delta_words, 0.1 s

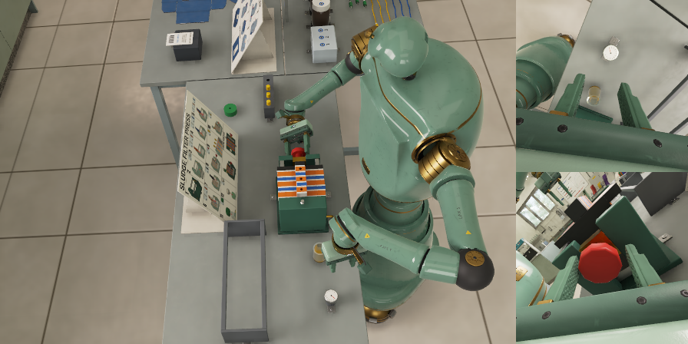R 30 1484 1122, 1 1 -100, -88 47 0, 62. L 132 1345 631, 0 100 -1, -96 -1 -27, 46. Base. Camera 1584, -6 81 58, 100 7 0

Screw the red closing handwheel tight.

R right 1 ccw 1 tipleft 27 B500500500
